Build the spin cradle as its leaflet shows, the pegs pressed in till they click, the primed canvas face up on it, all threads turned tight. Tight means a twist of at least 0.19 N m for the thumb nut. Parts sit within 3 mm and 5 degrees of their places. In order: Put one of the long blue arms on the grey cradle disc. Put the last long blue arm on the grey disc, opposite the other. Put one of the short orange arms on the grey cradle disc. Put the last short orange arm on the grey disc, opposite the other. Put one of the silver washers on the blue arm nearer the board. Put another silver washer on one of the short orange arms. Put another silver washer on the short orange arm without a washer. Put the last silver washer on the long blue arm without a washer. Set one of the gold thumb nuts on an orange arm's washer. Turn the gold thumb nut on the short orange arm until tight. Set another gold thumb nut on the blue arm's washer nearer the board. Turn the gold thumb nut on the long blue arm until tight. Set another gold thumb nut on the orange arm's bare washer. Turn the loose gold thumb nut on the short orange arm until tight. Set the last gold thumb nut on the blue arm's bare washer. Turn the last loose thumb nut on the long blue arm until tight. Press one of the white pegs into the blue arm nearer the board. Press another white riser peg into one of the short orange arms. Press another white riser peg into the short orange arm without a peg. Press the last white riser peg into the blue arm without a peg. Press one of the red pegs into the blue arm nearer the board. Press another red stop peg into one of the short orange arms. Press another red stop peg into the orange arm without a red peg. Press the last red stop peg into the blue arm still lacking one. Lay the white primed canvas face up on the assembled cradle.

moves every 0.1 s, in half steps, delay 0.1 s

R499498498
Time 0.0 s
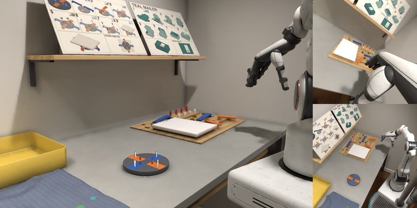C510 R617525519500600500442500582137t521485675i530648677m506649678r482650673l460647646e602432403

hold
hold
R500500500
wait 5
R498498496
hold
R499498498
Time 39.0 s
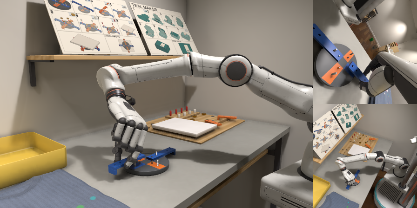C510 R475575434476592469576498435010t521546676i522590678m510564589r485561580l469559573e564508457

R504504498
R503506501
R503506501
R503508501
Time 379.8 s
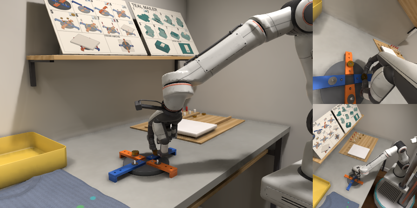C510 R502582462499600500480500598006t519547653i531584656m509564589r486561579l469559573e605470442

R497500499500526500500t511523489i499477487
R497500499500526500500
R497500499499524498500
R497500499499524498500t512524488
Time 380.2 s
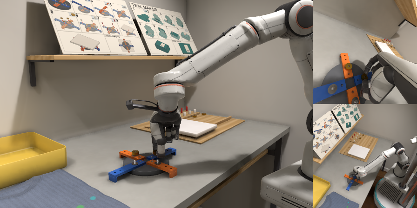C510 R502582462499600500496500600006t519547653i528584656m509564589r486561579l469559573e601471441

R497500499499526498500
R497500499499524498500
R497500499499524498500
R497500499500526500500
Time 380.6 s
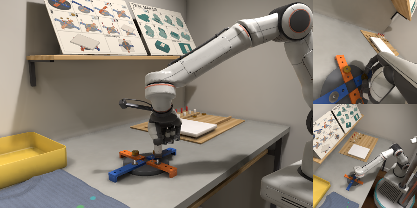C510 R502582462500600500516500599006t520547653i528584656m509564589r486561579l469559573e595475440

R498500501500524500500
R498500501499514498500t513524488i502478488
hold
hold
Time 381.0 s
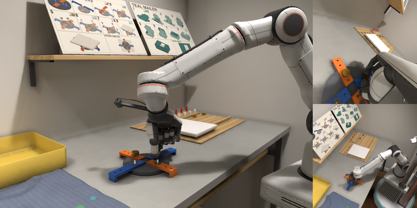C510 R502582462500600500526500596007t524546654i525584655m509564589r486561579l469559573e592477440

R500500500500504500500i504479490
R500500500500510500500
R500500500500516500500
R500500500500520500500i503478488
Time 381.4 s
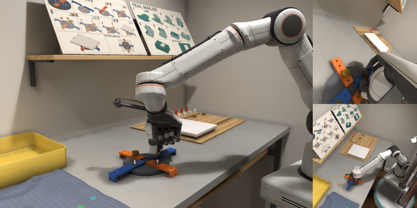C510 R502582461500600500532500595007t526546653i528584656m509564589r486561579l469559573e591478440

R498500501500520500500
R500500500499520498500
R500498500497520499500
R500500500498514501500
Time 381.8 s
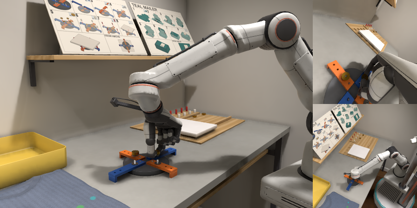C510 R502582461500600500545500589007t526546653i525584656m509564589r486561579l469559573e587481440

hold
hold
R501500502499486498500
R501500502500472500500t505519491i503484492
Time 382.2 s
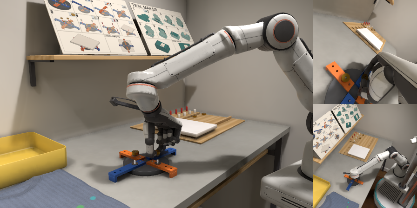C510 R502582461500600500543500590007t527546653i525584656m509564589r486561579l469559573e588480440

R501500502500480500500t501507498i501494498
Rt499499500i500500501
Rt499499500i500501500
Rt500498499i500501499
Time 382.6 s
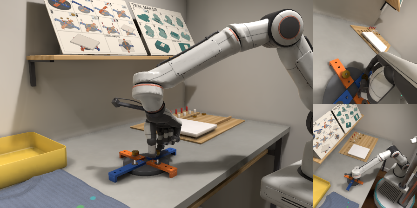C510 R501582462500600500534500594010t526544654i525586657m509564589r486561579l469559573e590478440

Rt500498499i500501499
Rt499495500i499507500m500499502r500499502l500499502
Rt498494501i499508500m500499508r500496504l500498505
Rt498494502m500497510r500498508
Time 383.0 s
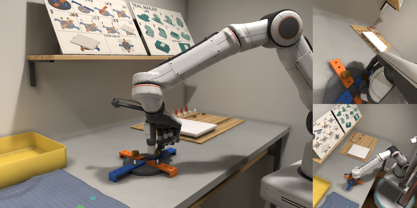C510 R501583462500600500535500594016t525540653i524592656m509563592r486559582l469558575e590479440

Rt498495502i500502501m500499510r500499506l501498507
R504498498t498496502i500500501m500500508r500500504l501499506
R504492498r500500503l501499505
R502486499r500500503
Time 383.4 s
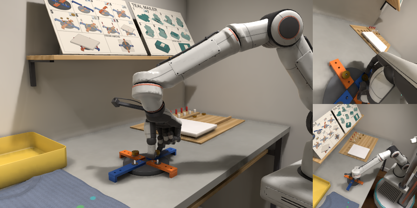C510 R502582461500600500535500594022t523535655i524594657m509562604r486558589l469556583e590478440

R501472502t500503500r500500503l501500502
R501464502m500500501r500500503
R503474501t501504499r500500503
hold
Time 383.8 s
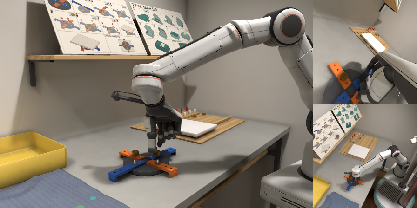C510 R501576462500600500534500594019t523538655i524594657m509562605r486558592l470556584e591477440

hold
hold
hold
R501484502
R503470507
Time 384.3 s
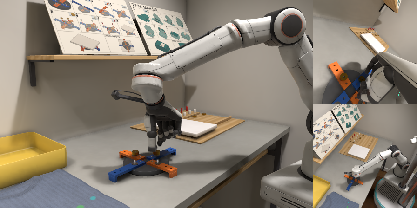C510 R502576462500600500535500594018t524539654i524594657m509562605r486557594l470556585e592477440

R511460528
R521460554500502500500
R532466580500504500500
R538476602500506500500
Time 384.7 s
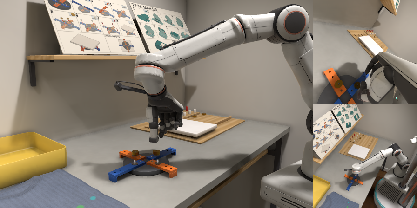C510 R505568470500600500535500594018t524539654i524594657m509562605r486557594l470556585e598473445

R542482611500506500500
R543480613500504500500
R542480611502504499500
R542480611502506499500
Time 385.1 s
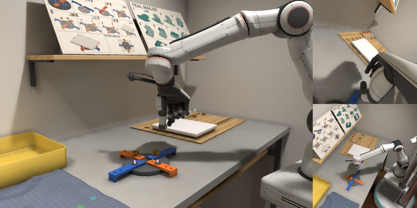C510 R512564491500600499538501592018t524539654i524594657m509562605r486557594l470556585e603470450

R540484612503506501500
R541486613503506501500
R543488613502506499500
R543490613502506499500
